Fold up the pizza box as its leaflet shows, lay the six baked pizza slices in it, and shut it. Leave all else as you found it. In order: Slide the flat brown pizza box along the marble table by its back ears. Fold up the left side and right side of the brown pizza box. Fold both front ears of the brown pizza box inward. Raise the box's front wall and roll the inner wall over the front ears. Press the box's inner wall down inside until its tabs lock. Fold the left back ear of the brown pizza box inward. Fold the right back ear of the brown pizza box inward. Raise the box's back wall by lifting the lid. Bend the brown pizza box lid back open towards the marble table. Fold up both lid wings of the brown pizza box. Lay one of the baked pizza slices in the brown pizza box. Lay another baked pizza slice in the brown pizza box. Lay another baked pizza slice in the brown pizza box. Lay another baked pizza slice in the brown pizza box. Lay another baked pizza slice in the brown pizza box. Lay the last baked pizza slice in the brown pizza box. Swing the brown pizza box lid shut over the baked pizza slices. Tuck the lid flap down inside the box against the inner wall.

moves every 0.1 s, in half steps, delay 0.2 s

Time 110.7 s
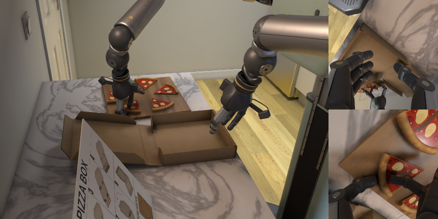C531 R466662518507598518533480592022t500479629i523602630m500519630r477603629e507550550 L540631451471593521435497424040t500530645i523472647m500472646r477472647e582540369

hold
R501502502
R501506502
hold
hold
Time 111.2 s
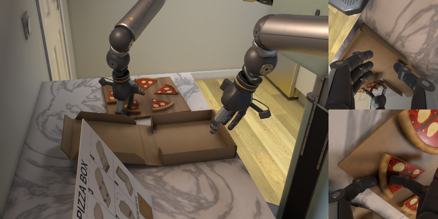C531 R466663518507598518533481592022t500480628i523602630m500519630r477603629e507551550 L540630451471593521435497424040t500530645i523472647m500472646r477472647e582540369

R504504502t500501501m500499501
Rt500505501m500496501
Rm500495500
Rm500495500
R503506505t500504500m500495500
Rm500495500
Rt500503500m500495501
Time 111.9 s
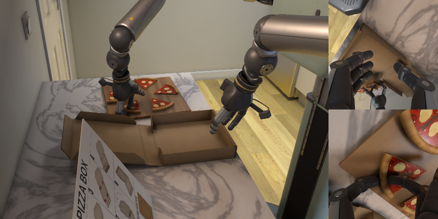C531 R466663518506598518533481593014t500483629i523602630m500515630r477603629e506551550 L540631451471593521435497424040t500530645i523472647m500472646r477472647e582540369

Rt500504500m500496501
Rt500504500m500496501
Rt500500499m500500501
Rt500501498i500499500m500497498r500499501
Rt500502498i500497502m500495497r500496503
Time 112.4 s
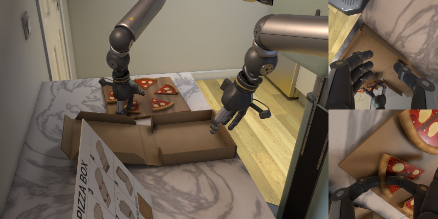C531 R466663518506598518533481592007t500486629i523602630m500511630r477603629e507551549 L540630451471593521435497424040t500530645i523472647m500472646r477472647e582540369

R504502502i500496503m500495498r500495505
Ri500498502r500494505
R504500502r500494505
R504496502
R503492501i500500499m500496499
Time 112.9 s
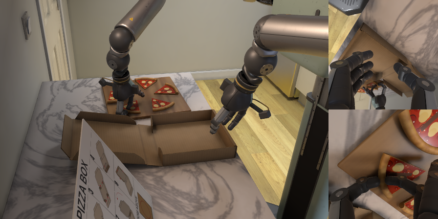C531 R466663518507598518533481592007t500485628i523594636m500510629r477598633e506551549 L540631451471593521435497424040t500530645i523472647m500472646r477472647e582540369

R503484501
R503472501t500503499m500496498
R503460501i500502499m500495498
R503452501t500504499i500502499m500494497r500499501
R503452501t500505498i500501499m500493496r500497502
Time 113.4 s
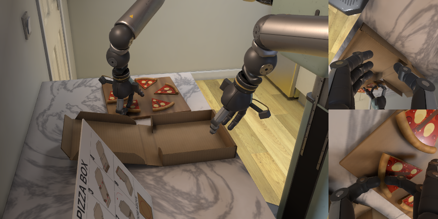C531 R467660518507598518533481592005t500486628i523591639m500509630r477593637e507549550 L540631451471593521435497424040t500530645i523472647m500472646r477472647e582540369

R501468502i500498501m500492496
Ri500498501r500497502
Rt500505497r500496502
Ri500502499r500496503
R503494501r500496502
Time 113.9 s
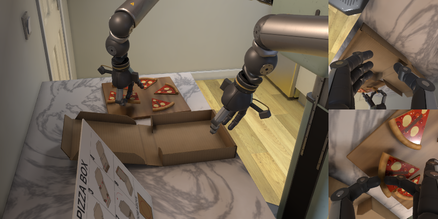C531 R467651518507598518533481592005t500486629i523587641m500509630r477590639e507544552 L540630451471593521435497424040t500530645i523472647m500472646r477472647e582540369

R506470498
R511446491498506501500
R529452461498524504500r500497502
R550472435496542505500r500496502
R558490421496552505500e499498474
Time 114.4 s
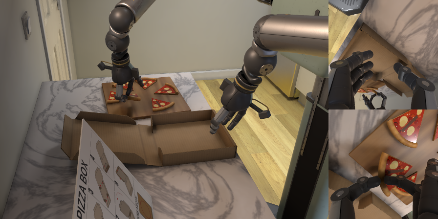C531 R467645517507598518535481592004t500486629i523589640m500508630r477585642e508540554 L540631451471593521435497424040t500530645i523472647m500472646r477472647e582540369

R559498419498554504500e500496464
R561500416498554504500r500498501e499506462
R563502417496554505500e499510462
R560502421497556502500e500504461
R561500418497556502500
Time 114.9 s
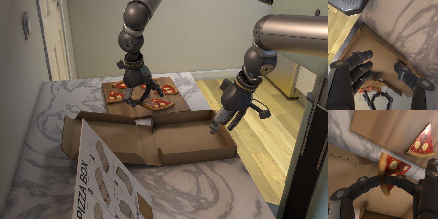C531 R482642497509599511573486567004t500486629i523589640m500508630r477581644e508539548 L540631451471593521435497424040t500530645i523472647m500472646r477472647e582540369

R561500418497554502500
R559502419498554501500e503514457
R558510421497554499500e506510448
R553524428497548499500e505522451
R537556451497534499500
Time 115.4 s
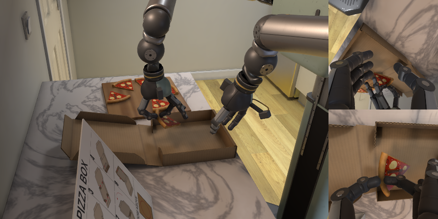C531 R498643474511599504597488523004t500486629i523589640m500508630r477579645e508542538 L540631451471593521435497424040t500530645i523472647m500472646r477472647e582540369

R519582478499518498500
R507580496
R501560502e498550489
R501532504t500506498m500492496
Rt500506497m500493496
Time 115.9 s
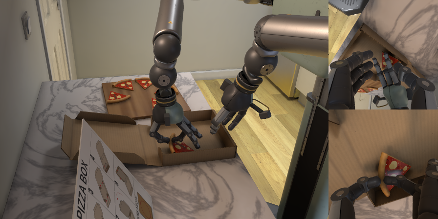C531 R507659462513599500599487497004t500486629i523589640m500508630r477579645e509553528 L540631451471593521435497424040t500530645i523472647m500472646r477472647e582540369

hold
hold
hold
hold
hold
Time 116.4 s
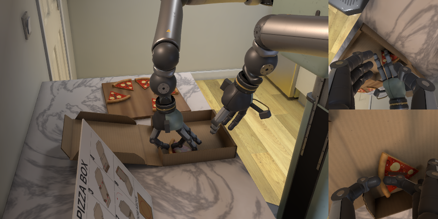C531 R507663463513599500599487497003t500486630i523589640m500507629r477579645e509557528 L540630451471593521435497424040t500530645i523472647m500472646r477472647e582540369

R501498504
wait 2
R501498502
hold
R501500502t500503498m500497498
R501502502t500499500m500499500
R501504502m500501500
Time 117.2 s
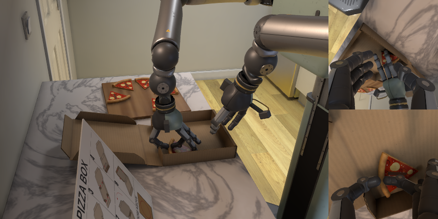C531 R506663463513599500599487497003t500486630i523589640m500507630r477579645e509557529 L540631451471593521435497424040t500530645i523472647m500472646r477472647e582540369

Rt500499500
Rt500498500i500502499m500503500r500503499
Rt500496500i500506495m500507501r500513493
Rt500493500m500510501r500513492
Rt500495499i500508494r500510493
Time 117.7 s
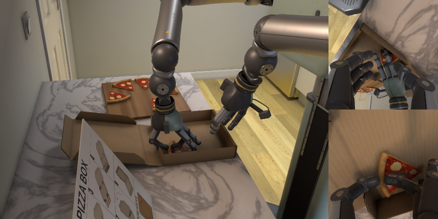C531 R506664463513599500599487497006t500485630i523590640m500509630r477582644e509557528 L540631451471593521435497424040t500530645i523472647m500472646r477472647e582540369

R502484503i500509493m500505500r500510492
R502460503i500507494r500512490
R502438511498492501500r500511491
R502422528499474503500r500506495
R501434552499450506500i500502499r500505495
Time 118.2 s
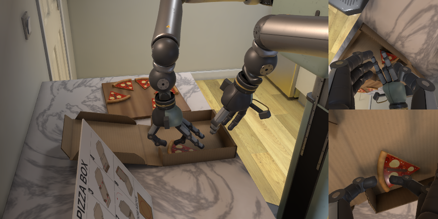C531 R506658463512599499599488498021t500480629i523601631m500518630r477596635e509555529 L540631451471593521435497424040t500530645i523472647m500472646r477472647e582540369

R499466578499424506500
R498492595501408504500r500504496
R498502598501406504500r500502498e502462554
R496504599502402503500
R498504598506402501500i500502498
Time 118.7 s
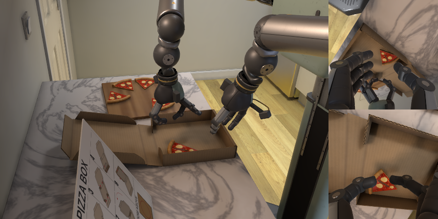C531 R505648481506600504582493557022t500479629i523601630m500519630r477599632e508542542 L540631451471593521435497424040t500530645i523472647m500472646r477472647e582541369

R500504597507402500500r500502498
R500504597509402499500r500505496e506496559
R498504595512404499500e506502563
R498504595511404498500r500506495e510512568
R497504586512412497500r500503497e511508563
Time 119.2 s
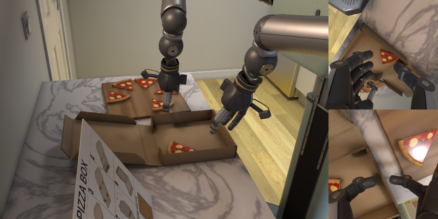C531 R504649508497599511505489599022t500479629i523601631m500519630r477599633e509535559 L540630451471593521435497424040t500530645i523472647m500472646r477472647e582540369

R499504570512428497500e510504551
R500500546509452499500e507506529
R503500519504478499500e503506515
hold
hold
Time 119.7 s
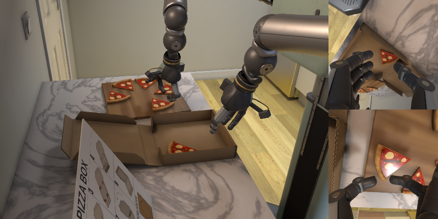C531 R502650526489598516445481581022t500479629i523601631m500519630r477602629e512536574 L540630451471593521435497424040t500530645i523472647m500472646r477472647e582540369

R502498499
hold
hold
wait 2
R494530492500504500500
R487558487500508500500e483548475
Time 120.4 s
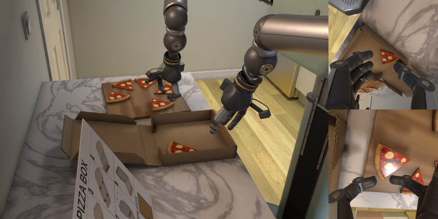C531 R503650526489598516444481581022t500479629i523601631m500519630r477603629e512537575 L540630451471593521435497424040t500530645i523472647m500472646r477472647e582540369

R490562492e486560486
R498548497e491548494
R503528501
hold
R502504503
